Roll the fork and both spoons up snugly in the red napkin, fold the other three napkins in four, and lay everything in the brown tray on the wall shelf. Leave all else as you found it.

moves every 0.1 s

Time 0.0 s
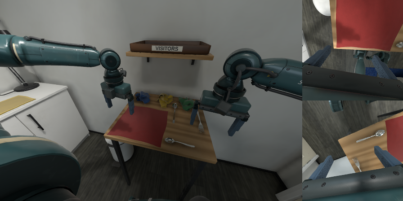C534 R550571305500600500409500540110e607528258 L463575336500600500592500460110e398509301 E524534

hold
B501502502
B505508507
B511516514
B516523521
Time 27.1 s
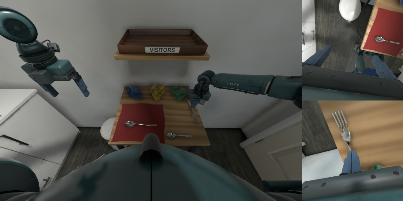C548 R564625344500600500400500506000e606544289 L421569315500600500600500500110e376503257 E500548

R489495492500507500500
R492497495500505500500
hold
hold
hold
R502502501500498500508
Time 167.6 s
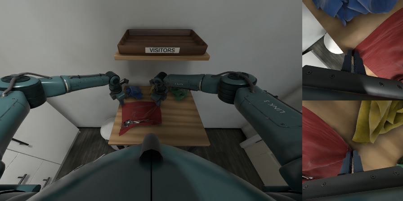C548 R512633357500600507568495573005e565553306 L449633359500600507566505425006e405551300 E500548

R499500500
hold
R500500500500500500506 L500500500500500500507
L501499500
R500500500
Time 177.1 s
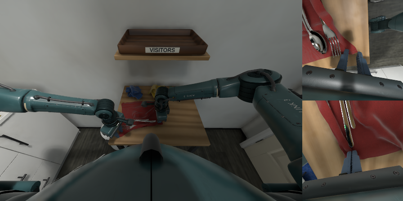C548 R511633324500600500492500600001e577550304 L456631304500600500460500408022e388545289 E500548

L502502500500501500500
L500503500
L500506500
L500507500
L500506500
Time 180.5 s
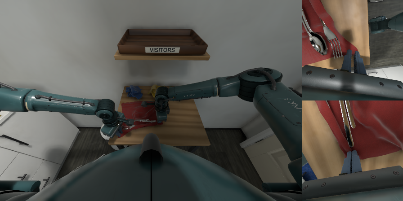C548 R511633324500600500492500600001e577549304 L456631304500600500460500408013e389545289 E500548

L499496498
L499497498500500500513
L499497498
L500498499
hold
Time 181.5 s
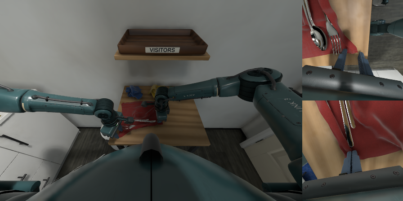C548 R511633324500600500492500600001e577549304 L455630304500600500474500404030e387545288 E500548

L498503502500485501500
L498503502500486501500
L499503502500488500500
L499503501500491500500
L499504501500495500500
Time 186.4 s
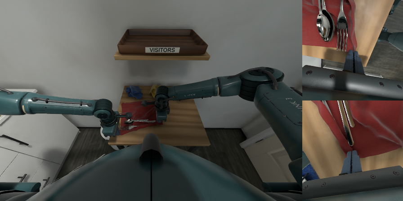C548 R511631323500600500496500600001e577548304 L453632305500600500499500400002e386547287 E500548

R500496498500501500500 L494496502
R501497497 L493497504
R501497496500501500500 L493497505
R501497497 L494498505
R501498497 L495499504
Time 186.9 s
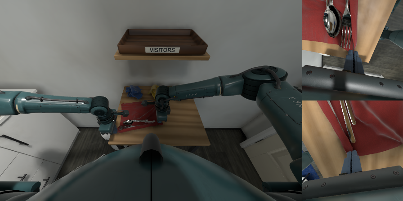C548 R511630322500600500497500600001e578547304 L449631307500600500498500400002e384546285 E500548

L497499503
hold
hold
hold
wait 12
L500503498
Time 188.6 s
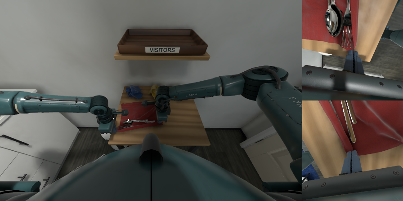C548 R511630321500600500497500600001e579547304 L449631308500600500498500400002e384545284 E500548

L500506497
L500506496
L499505496500500500510
L499503497500500500506
L500501498500500500504
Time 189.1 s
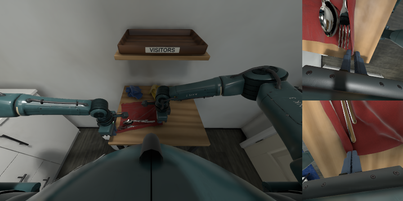C548 R511630321500600500497500600001e579547304 L449633306500600500498500400006e383547284 E500548

R500500500500501500500 L500500498
L500500498500500500512
hold
L500498500
L500492501
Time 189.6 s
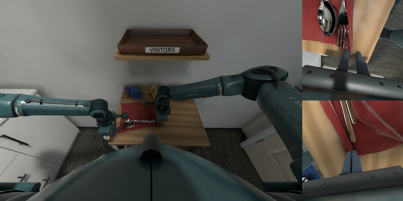C548 R511630321500600500498500600001e579547304 L449632305500600500498500400018e383547284 E500548

L500486502500500500496
L500484502
L499485504500500500495
L501490508500500500496e502493503
L503496513500500500496e505493507
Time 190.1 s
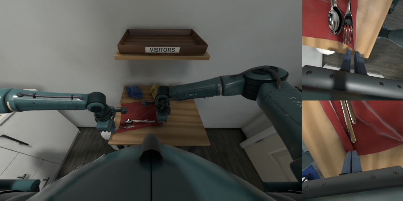C548 R511629321500600500498500600001e579547304 L449625308500600500498500400007e382543283 E500548

L505499520e509498510
L506499525e512500512
L507500527e513501513
L507500529500500500497e513499513
L506500527
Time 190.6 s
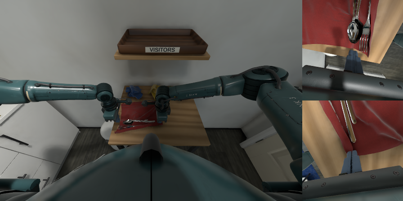C548 R511630321500600500498500600001e579547304 L452625321500600500499500400000e389542289 E500548

L506500524
L505505519
L504510516
L503514513
L502516509
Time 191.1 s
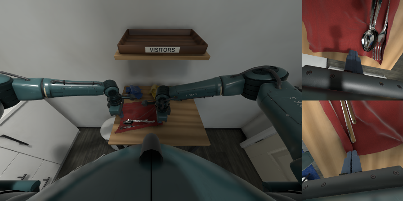C548 R511629321500600500498500600001e579547304 L455630330500600500499499400000e395545294 E500548

L501514505
L501511501
L500507500
L499505500
L498503500
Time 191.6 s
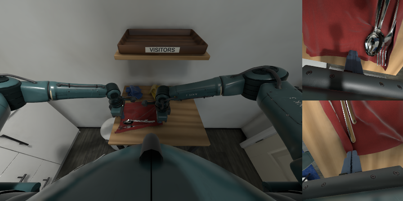C548 R511629321500600500498500600001e579547304 L455634331500600500499500400000e396548295 E500548

L497502500
L494502500
L491502500
L489502500
L489502499
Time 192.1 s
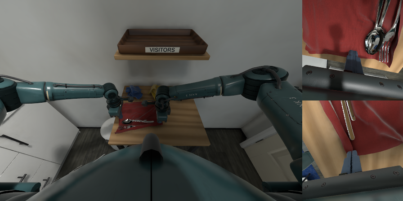C548 R511630321500600500498500600001e579547304 L451634332500600500499500400000e394548294 E500548

L489502499
L490502500
L492502500
L495501499500500500509
L496498498
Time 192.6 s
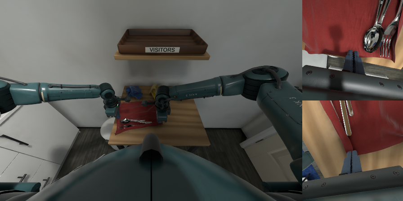C548 R511630321500600500498500600001e579547304 L448634331500600500498500400008e392547292 E500548

L497494497500500500511
L497489496
L497486495500500500508e494490496
L497486495e494490496
L498489496e496493497
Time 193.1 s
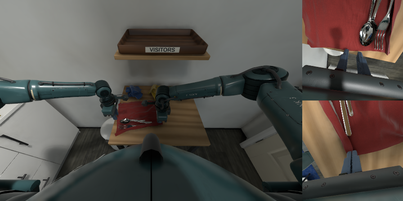C548 R511629321500600500498500600001e579547304 L446628329500600500498500400022e389544290 E500548

L499494497
hold
hold
hold
L501501494
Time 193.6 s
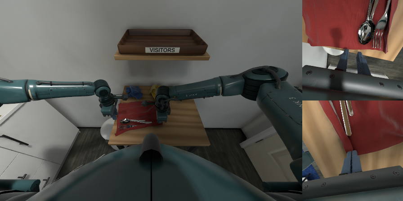C548 R511630321500600500498500600001e579547304 L446627328500600500499500400022e388543289 E500548

L501501488
L501502484
L502503483500500500503
L502504485
L501505489
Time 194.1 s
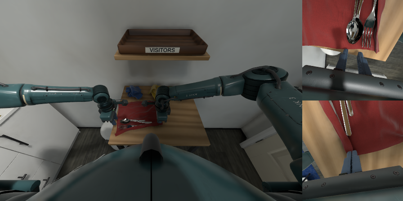C548 R511630321500600500498500600001e579547304 L447629321500600500498500400025e386544287 E500548

L501507493
L502510496
L502510497
L502509499
L503505500
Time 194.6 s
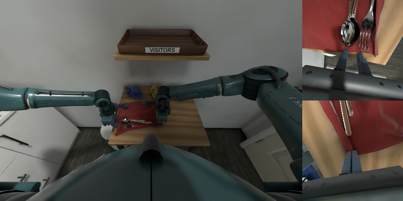C548 R511630321500600500498500600001e579547304 L448633319500600500498500400025e386546287 E500548

L505502500
L507500500
L509500500
L509500500
L509500500
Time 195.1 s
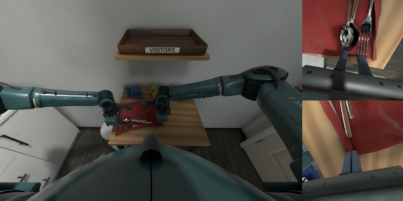C548 R511630321500600500498500600001e579547304 L452633319500600500498500400025e389547289 E500548

L509500501
L509500501
L506500500e505496505
Le503497503
L499499500
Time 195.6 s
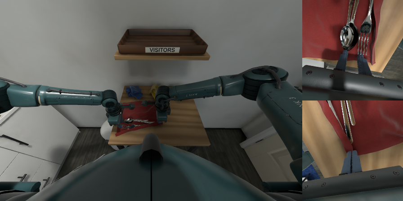C548 R511630321500600500498500600001e579547304 L455633319500600500498500400025e392547292 E500548

L496498499
L493497498
L492495496
L493491493500501500500
L496487490
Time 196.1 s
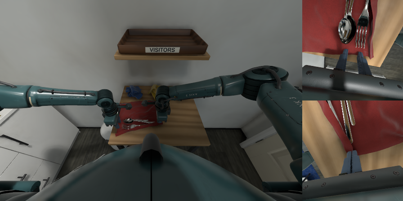C548 R511630321500600500498500600001e579547304 L452630317500600500498500400025e388545289 E500548

L497485487499502500500
L498487485499503500500
L499493486500503500500
L501500486500503500500
L501505487500503500500
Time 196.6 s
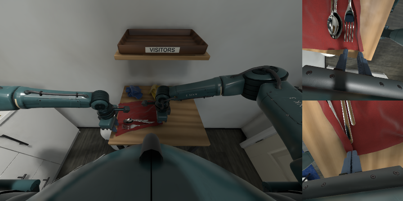C548 R511630321500600500498500600001e579547304 L451626309500600500493500400025e385543286 E500548

L501507487500503500500
L501507490
L501505492500501500500
L500503496500501500500
L500501498
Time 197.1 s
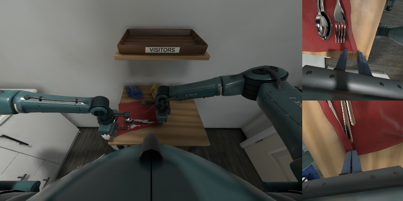C548 R511630321500600500498500600001e579547304 L451629305500600500490500401025e384545285 E500548

hold
hold
L500501500500495500500
L501503500499490500500
L501504499499487500500
L501504499500487501500
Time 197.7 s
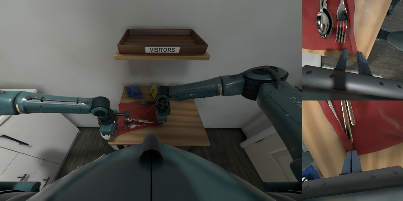C548 R511630321500600500498500600001e579547304 L452630305500600499501499400025e384546285 E500548

L501504499500488501500e502502502
L501505500500490500500e502501502
L501506500500492500500
L500507500500495500500
L500506500
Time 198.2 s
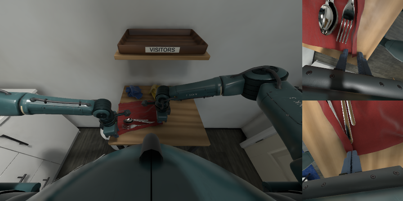C548 R511629321500600500498500600001e579547304 L452633305500600500518500402025e385547286 E500548

L500505500500499500500
hold
hold
hold
L500501500500500500494
hold
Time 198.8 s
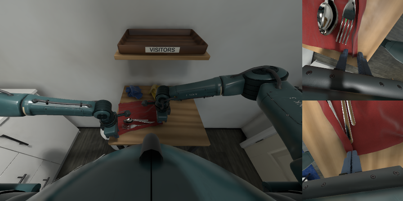C548 R511629321500600500498500600001e579547304 L452634305500600500519500402021e386548286 E500548

L500501501
hold
hold
hold
L500501500500500500494
hold
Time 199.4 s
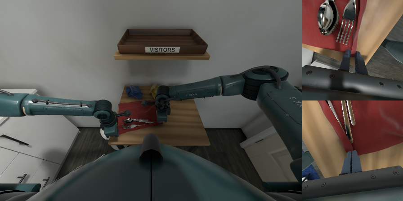C548 R511629321500600500498500600001e579547304 L452634305500600500519500402014e386548286 E500548

L499501501500500500497
hold
L500500500500500500497
L500500500
L500500500500500500504
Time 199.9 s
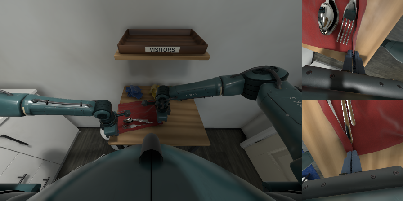C548 R511629321500600500498500600001e579547304 L452634305500600500519500402005e386548286 E500548

hold
L500501500500500500497
L500501501
hold
L500500500500500500505
